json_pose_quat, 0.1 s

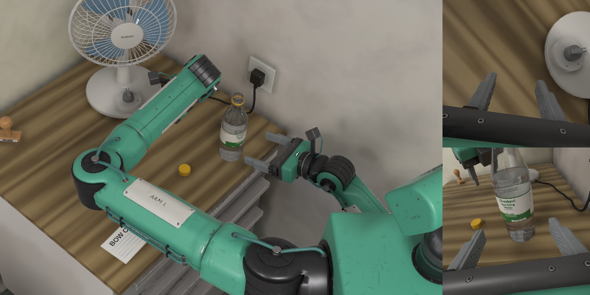R 566 212 973, 56 79 -25, 82 -58 -1, 91. L 649 476 981, 11 52 -85, 99 -5 9, 56. Camera -458 428 2150, 65 -8 -75, -2 -100 8
{"right": {"position": [0.566, 0.212, 0.973], "rotation": [0.285, -0.702, -0.360, -0.544], "gripper": 0.091}, "left": {"position": [0.649, 0.476, 0.981], "rotation": [0.156, -0.689, -0.670, -0.229], "gripper": 0.056}}

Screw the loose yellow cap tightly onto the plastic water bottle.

{"left": {"position": [0.606, 0.445, 0.963], "rotation": [0.086, -0.673, -0.722, -0.132]}}
